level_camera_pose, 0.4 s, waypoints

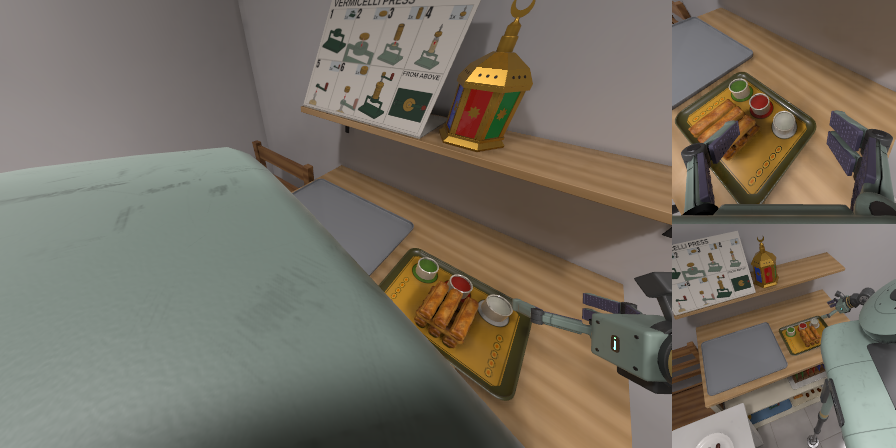R 367 357 186, 2 67 74, 100 0 -3, 106. Base. Head 58 42. Camera 516, 0 67 74, 100 0 0
R592589296502567574600500497106 B500500500 E500500

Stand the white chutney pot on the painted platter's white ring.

R592589296502567574600500497120
